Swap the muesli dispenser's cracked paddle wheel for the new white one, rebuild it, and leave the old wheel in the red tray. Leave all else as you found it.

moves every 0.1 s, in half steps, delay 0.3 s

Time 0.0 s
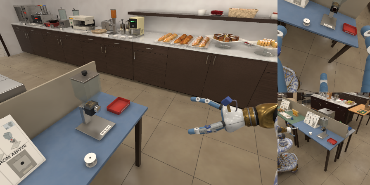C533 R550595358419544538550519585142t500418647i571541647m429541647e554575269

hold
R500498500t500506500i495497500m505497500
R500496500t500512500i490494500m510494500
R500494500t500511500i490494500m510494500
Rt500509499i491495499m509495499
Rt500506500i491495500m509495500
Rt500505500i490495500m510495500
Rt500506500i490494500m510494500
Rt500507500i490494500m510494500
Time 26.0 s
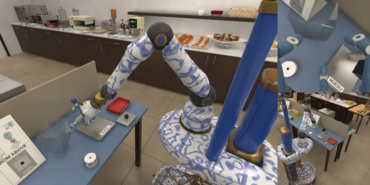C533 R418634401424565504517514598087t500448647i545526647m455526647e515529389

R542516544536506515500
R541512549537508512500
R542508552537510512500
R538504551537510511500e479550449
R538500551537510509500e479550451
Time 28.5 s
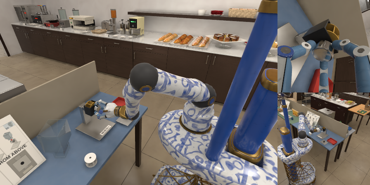C533 R434642433415526547531452582038t500473648i522513647m475515648e500555366

R529498484t500514494e510498481
R544498474i485492493m517488491e514494479
R553498472e517494476
R551498473t500515493i483491492m519487490
R542498479t500517492i481490490m521486488
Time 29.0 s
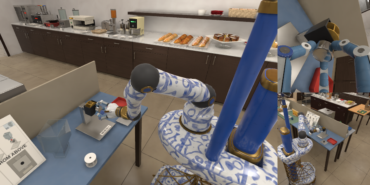C533 R438642431415526547531452582036t500475646i522512646m476514646e502555363

R524500489t500519491i478489488m524484486
Rt500518492i480490490m522485488
R500500500t500516493i483491491m519487490
R500500500t500514494i485492493m517488491
R502504500
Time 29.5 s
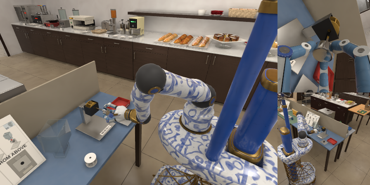C533 R448642425415526547531452582035t500475646i521512645m477514646e505553359

R510522500
R520544500500500502500
R525570503e466590485
R521592510503500503500
R499598525
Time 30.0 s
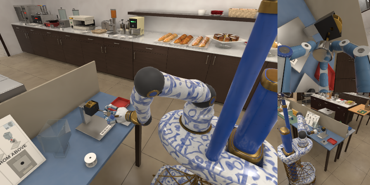C533 R451647425415525547531452582036t500475646i521512645m476514646e502559358

R475592536500500502500
R467576536t500515494i484491493m519486491e474582532
R469562529500500500500t500517493i481490491m521485489e483564526
R481542518500500500500t500519492i479489489m524484487e490542519
R490528508t500520491i478488488m525483486e494526511
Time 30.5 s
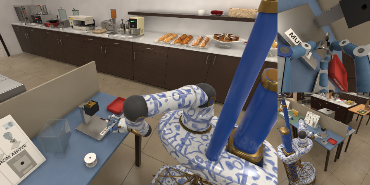C533 R448671432415522547533452581036t500475646i521512645m476514646e492588362

R497514503t500518492i481489490m522485488e500512500
Rt500515494i484492493m517485491e498504498
Rt500517493i479491490m518482489
Rt500519491i476490488m520481487
Rt500515494i481492491m517486491
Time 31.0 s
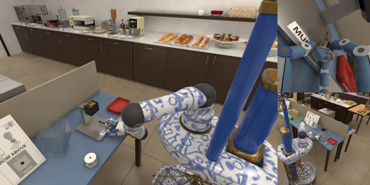C533 R446678434415522548533451581035t500475646i523511646m478515646e491595364

Rt500505498i493497497m506494497
Rt500499500i501500500m499500500
Rt500499500i501501500m498500500
Rt500498500i500501500m497500500
Rt500498500i501502500m496500500
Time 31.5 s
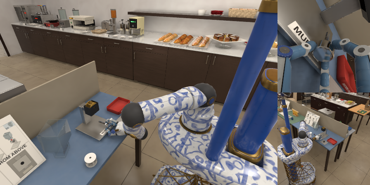C533 R446678434415522548533451581037t500474646i525512646m479516646e491595364

Rt500498500
Rt500498500m495500501
Rm494500501
Rm493500501
Rm493500501
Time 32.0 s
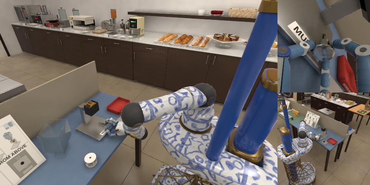C533 R446678435415522547533452581041t500471646i526514646m478517645e491595364

Rm492500501
Rm492500501
R500500500t500496500i502501500m489501501
R507494496t500489500i507505500m482503501
R518486490t500481500i512508500m475506500
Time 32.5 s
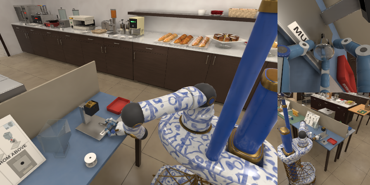C533 R445678434415522547533452581042t500471646i527514646m477518645e491595364

R529472484499500496500t500475499i515510500m472509498
R533458481498500490500t500481500i516510500m472511497
R518444488498498480500t500492500m490506499
R500436498498496470500t500499501m504501501
R495432503496496464500m510499502e535362511
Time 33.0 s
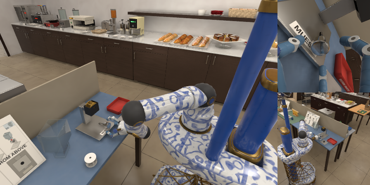C533 R451672431416526547531451582094t500444646i542524647m446527645e492587361

R493430504496496464500e549360518
R493430504494496464500t500501500m504499501e558364531
R491430504494496464500e568368539
R491432504496496464500
R489434504496496464500
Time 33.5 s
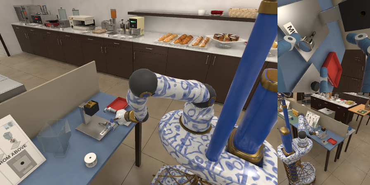C533 R450655431426552542511447584097t500444647i548528646m451529646e503552365

R487436505494496462500
R485440505492496463500
R481444506492494465500
R475448509492492465500
R472454514491492465500
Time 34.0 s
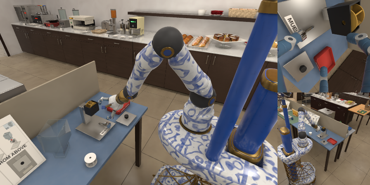C533 R448637433446576537489450586096t500444646i549528646m452528647e521526379

R466460515487492466500
R461468517485490466500
R457478519483488469500
R452488523480488472500
R446496524476488474500
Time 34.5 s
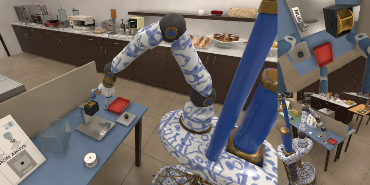C533 R441625436471592526467465588096t500444646i549528646m452528647e523523398

R446502524476488474500
R450502525479488476500
R461502519484490483500
R474502512490494490500
R487502507495498495500
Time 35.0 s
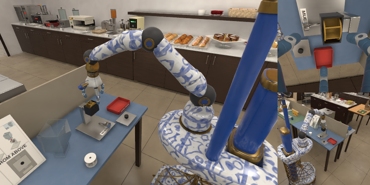C533 R428623442495600505451493587096t500444646i548528646m452528647e505540413

hold
hold
hold
R498522500t500501500i497499500m502499500
R498542502t500507500i492496500m507496500
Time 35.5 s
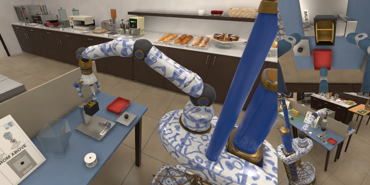C533 R425624444500600500449500586096t500444646i548528646m452528647e500548417

R497548503t500511500i489494500m510494500
R497542503i490494500m510494500
R498526500t500511500i490494500m510494500
Rt500511500i490494500m510494500
Rt500512500i490494500m511494500
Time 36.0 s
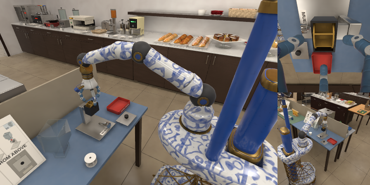C533 R424633445500600500449500586075t500454647i539523647m460523647e498552417

Rt500512500i490494500m511494500
Rt500512500i490494500m511494500
Rt500501500i497498499m502499499
Rt500504497i492495496m504497497
R500500502t500508496i487491494m508495495
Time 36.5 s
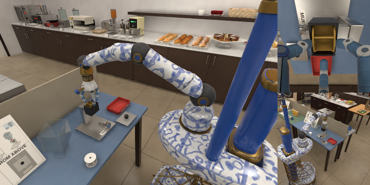C533 R424634444499600500449500586045t500469647i528517648m476514647e498552417

R502492502i486491494
R502482502t500509497
R500468502t500510497i485489494m505497499
R498460500t500511496i489489495
R500456500t500511497i489489496
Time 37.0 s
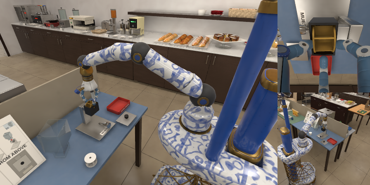C533 R424632445499600500449500586035t500471646i524517646m485509642e498551417

R500456500
R500458500
R500468500i491487495
R500482500
Rt500507498i496488498m496502502
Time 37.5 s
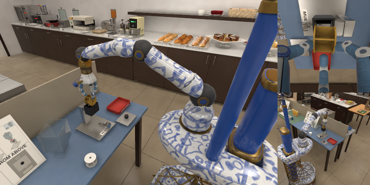C533 R424621445499600500449500586031t500471646i522518646m488507642e500549417

Rt500504499i500490499m492504503
hold
R503498503m496503501
R514498519502502502500t500507498i494492497m500501500
R529500539503504503500t500508497i492492496m503499499
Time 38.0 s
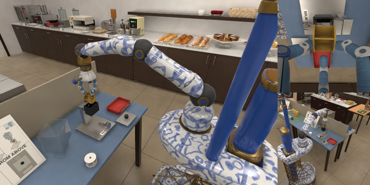C533 R424619445499600500449500586037t500470647i525516647m482510644e500548417

R544498560504506507500t500509497i490491496m504498499
R555500576506506509500t500510496i490490495m504497498
R561510583508508509500t500511496i489488495m504497498
R560522581508508510500m504498498
R555538576508508510500i489487495
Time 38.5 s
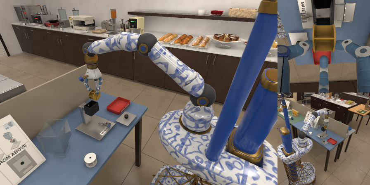C533 R433619457495600503452495588035t500471646i524517647m485509643e507540420

R554554572508510510500
R549566565506510511500i490486495
R545574560508508509500
R543578556508508509500
R540582553508508510500
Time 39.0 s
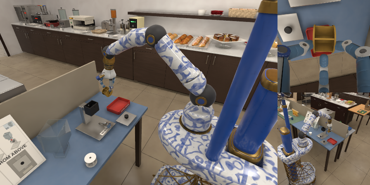C533 R447631478485598511461484591032t500471646i524517646m488507641e515536427

R537578549508508510500
R534574546506508509500
R528560537506506507500
R520540526505504505500
R511520512
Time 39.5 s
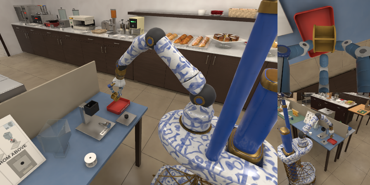C533 R458653493479596519470475592032t500471646i524517646m488507641e515542437

R503506503i491485495
hold
hold
R493514506
R488530511500500502500
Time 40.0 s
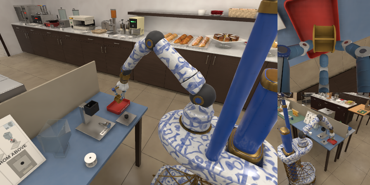C533 R460659497477595521472473592032t500471646i524517647m488507641e516544441

R490542508
R497544503
R500536500
R502526500
R502512498
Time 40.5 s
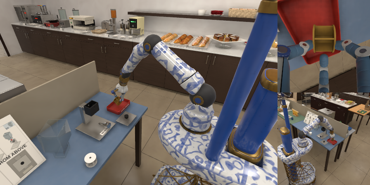C533 R458667499476595521472472592032t500471646i524517647m488507641e513551444

R500504498
hold
hold
Rt500508498i493488496
R500502500t500503499i498496499
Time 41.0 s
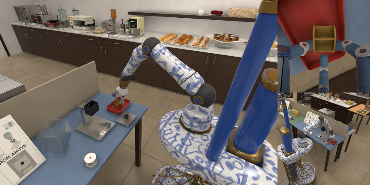C533 R458670499476595522473472592032t500472646i524517647m488507641e512553445

Rt500499500i500501500m499500500
Rt500498500i501500500m499501500
R500500498t500498500i501500500m498501500
R500492498t500498500i502500500m497502500
R503472497t500494500i505502500m492505502
R503454487t500489501i509503500m482510504
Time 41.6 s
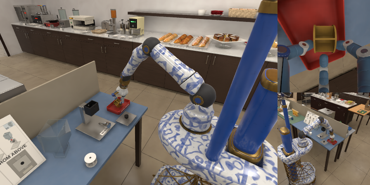C533 R458671499476595521472472592035t500470646i526519647m488508641e512553445

R502462453498500500500t500484501i513505500m477513505
R500480416494498499500t500482500i515507499m476513503
R499492398494498499500t500482500i516508500m479512501
R497500392494500501500t500485500i515507500m483510500
R497504390492500502500t500492500m489506500
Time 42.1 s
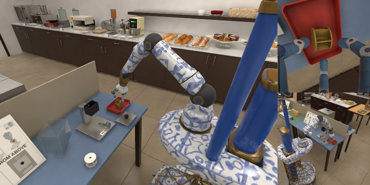C533 R459663491475595520472473592068t500455647i537522647m468519646e514544438

R497504392492498500500
R497504392492498500500
R497504390492498500500m499501500
R495504393494498501500
R492504393494498501500
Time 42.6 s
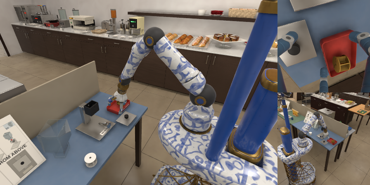C533 R458663461474596514471478593106t500438647i553530647m447530647e513537425

R488504394492498500500
R481504394492500500500
R477506394494500501500
R473506393494498501500
R469504394492498502500
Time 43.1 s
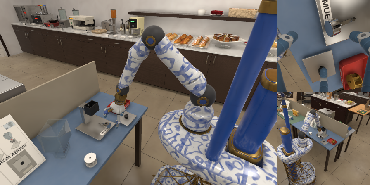C533 R455665431473596508470484594107t500438647i554530647m447531647e510535410

R466504397492498502500
R466506399494498501500
R464506399494498501500
R465504401492498502500
R467504405
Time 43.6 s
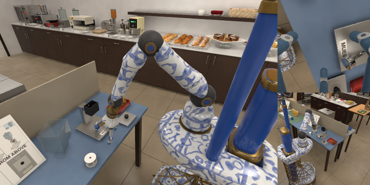C533 R447666401472596501469490595107t500438647i554530647m447531647e506538392

R474504426495500503500
R482502446
R491500475
R498500492
hold
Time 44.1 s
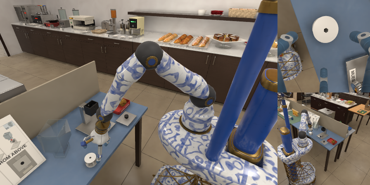C533 R439668377471596496469494595107t500438647i554530647m447531647e504542378

hold
hold
hold
hold
R498498502
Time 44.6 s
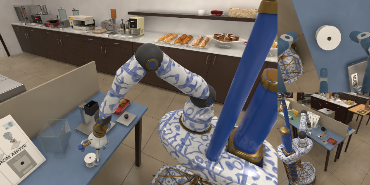C533 R438668375471596496469495595107t500438647i554530647m447531647e504543378

hold
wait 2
R490514500t500506500i496498500m504497500
R480528502t500512500i491495500m509495500
R478542501t500511500i490495500m510494500
R480546500t500507500i490495500m510494500
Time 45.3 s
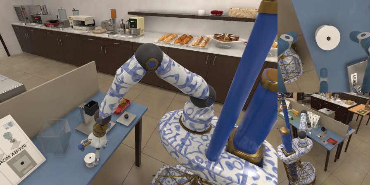C533 R437669375471596496469495595105t500439647i553530647m448530647e503544378

R484542499t500504500i490495500m510494500
R489532498t500503500i490494500m510494500
R496518499t500506500i490494500m510494500
Rt500511500i489494500m511494500
Rt500512500i489494500m511494500
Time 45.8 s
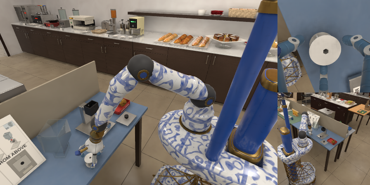C533 R432680375471596496469495595074t500452647i538522647m463521647e497554378

Rt500512500i489493500m511494500
Rt500513500i489493500m511493500
Rt500513500i489493500m511493500
Rt500504500i498499499m503498499
Rt500502498i495497496m505497496
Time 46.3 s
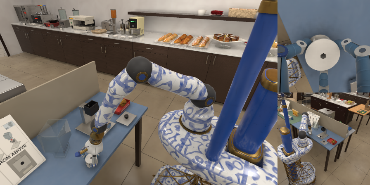C533 R432681375471596496469495595038t500469647i522513647m479512647e497554378

Rt500505496i489494493m510495493
R500498500t500509495i486492492m513493492
R500486500
R500474500t500506498i488495495m513495494
R500462500t500505499i488496495
